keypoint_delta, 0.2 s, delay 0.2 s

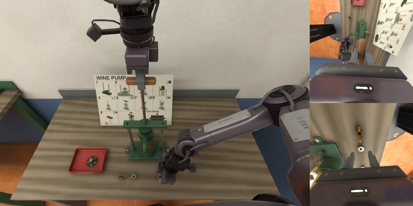R 27 729 184, -26 97 0, 0 0 -100, 42. L -37 286 315, 0 100 0, 0 0 100, 19. Base. Head -10 50. Camera 777, 0 77 64, 100 0 0

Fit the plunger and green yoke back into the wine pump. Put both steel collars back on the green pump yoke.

R500500500 L500525499500500482500500520 B500500500
